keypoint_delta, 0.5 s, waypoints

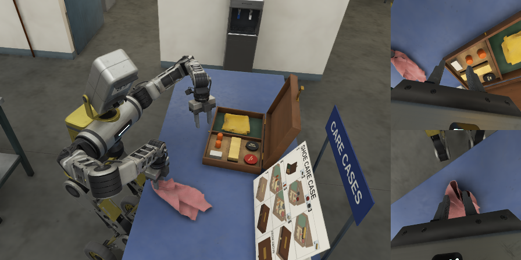R -122 1003 788, 0 100 0, 42 0 91, 30. L 64 874 1033, 10 98 -17, 86 0 51, 50. Base. Camera 1037, 2 66 75, 100 -3 0

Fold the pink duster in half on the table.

R499447483511499497500499502 L500500500 B500500500
